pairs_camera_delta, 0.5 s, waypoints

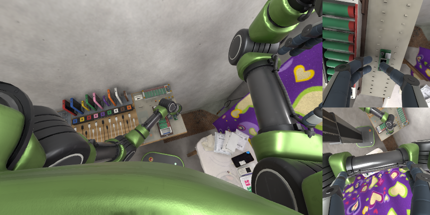R 244 -49 233, 0 41 91, 17 -90 40, 126, tips 0 -75 146, 12 74 147, -12 74 147. L 87 62 992, -5 42 91, 94 -28 18, 15, tips 0 15 144, 12 -17 147, -12 -17 146. Base. Head 10 66. Camera 1814, 0 -41 -91

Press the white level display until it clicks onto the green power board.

R: position x=+0 y=-1 z=+0 rotation rx=-0.1 ry=+0.1 rz=+0.0 | L: position x=-4 y=+4 z=+3 rotation rx=-0.7 ry=-0.8 rz=+0.4 grip=+8 thumb thumb_x=+0 thumb_y=+8 thumb_z=+4 index index_x=+0 index_y=+0 index_z=+0 middle middle_x=+0 middle_y=+0 middle_z=+0 | base forward=+0 left=+0 turn_left=+0.0 | head pan=-0.1 tilt=-0.1
